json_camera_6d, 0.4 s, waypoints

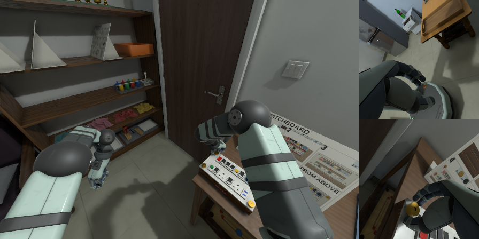R 215 191 702, 1 81 58, 89 -27 37, 31, tips 12 17 104, 20 61 105, 5 61 105, -8 34 55. L -345 269 534, 0 81 59, 24 -58 78, 31, tips 13 -17 104, 19 -61 106, 5 -61 105, -8 -34 55. Base. Camera 1412, 0 -81 -59
{"right": {"position": [0.215, 0.191, 0.702], "rotation": [-0.461, -0.514, 0.724, 0.888, -0.272, 0.372], "gripper": 0.031, "thumb": [0.012, 0.017, 0.104], "index": [0.020, 0.061, 0.105], "middle": [0.005, 0.061, 0.105], "ring": [-0.008, 0.034, 0.055]}, "left": {"position": [-0.345, 0.269, 0.534], "rotation": [-0.971, -0.143, 0.194, 0.241, -0.575, 0.781], "gripper": 0.031, "thumb": [0.013, -0.017, 0.104], "index": [0.019, -0.061, 0.106], "middle": [0.005, -0.061, 0.105], "ring": [-0.008, -0.034, 0.055]}, "base": [0.000, 0.000, 0.000]}

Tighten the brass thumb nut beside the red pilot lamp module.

{"right": {"position": [0.215, 0.191, 0.701], "rotation": [-0.916, -0.238, 0.323, 0.401, -0.531, 0.746], "gripper": 0.021, "thumb": [0.012, 0.021, 0.104], "index": [0.020, 0.054, 0.105], "middle": [0.005, 0.056, 0.105], "ring": [-0.008, 0.034, 0.056]}, "left": {"position": [-0.345, 0.269, 0.534], "rotation": [-0.971, -0.143, 0.194, 0.241, -0.575, 0.782], "gripper": 0.031, "thumb": [0.012, -0.017, 0.104], "index": [0.019, -0.061, 0.106], "middle": [0.005, -0.061, 0.105], "ring": [-0.008, -0.034, 0.055]}, "base": [0.000, 0.000, 0.000]}
